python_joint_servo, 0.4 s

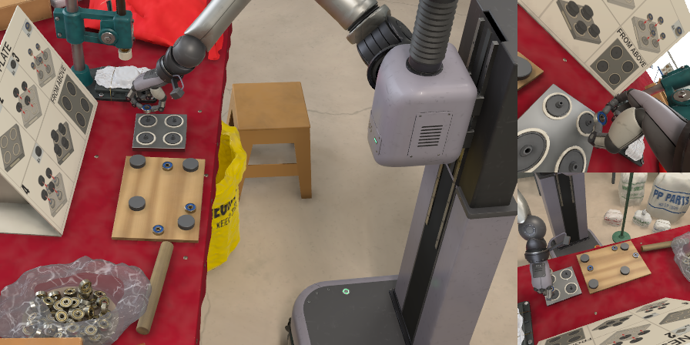R joints 132 38 12 98 68 28 -88, 564 -296 45, 1 0 -100, 93 -36 0, 11, tips 15 23 91, 15 54 92, 5 37 52, -9 36 47. Torso joints 666. Base. Camera 586 1229 1322, -13 -71 -70, -99 14 4
arm.servo_j([2.299, 0.668, 0.209, 1.709, 1.187, 0.483, -1.543])
arm.gripper.move(0.011)
arm.move_thumb(0.015, 0.023, 0.091)
arm.move_index(0.015, 0.054, 0.092)
arm.move_middle(0.005, 0.037, 0.052)
arm.move_ring(-0.009, 0.036, 0.047)
torso.move(0.666)
base.move(0.000, 0.000, 0.000)

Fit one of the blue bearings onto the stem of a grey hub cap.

arm.servo_j([2.264, 0.631, 0.208, 1.631, 1.464, 0.463, -1.787])
arm.gripper.move(0.000)
arm.move_thumb(0.015, 0.028, 0.089)
arm.move_index(0.016, 0.048, 0.089)
arm.move_ring(-0.009, 0.035, 0.047)
